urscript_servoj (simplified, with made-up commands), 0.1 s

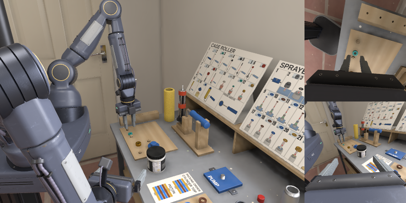R joints 44 43 -4 116 53 69 12, 349 -215 954, 25 93 -26, 97 -26 0, 110. L joints 11 39 2 131 -73 21 1, 326 229 861, 0 0 -100, 87 50 0, 29. Torso joints 590. Base. Camera 441 -776 1424, 0 92 -40, 100 -1 -3
right: servoj([0.7721, 0.7513, -0.0674, 2.0278, 0.9188, 1.2119, 0.2054])
right: rq_move(0)
left: servoj([0.1977, 0.6720, 0.0281, 2.2889, -1.2822, 0.3743, 0.0243])
left: rq_move(187)
set_torso([0.590])
set_base([0.000, 0.000, 0.0000])

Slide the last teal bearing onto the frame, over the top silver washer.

left: servoj([0.1882, 0.6808, 0.0141, 2.2878, -1.3045, 0.3662, 0.0476])
set_base([0.000, 0.000, -0.0001])
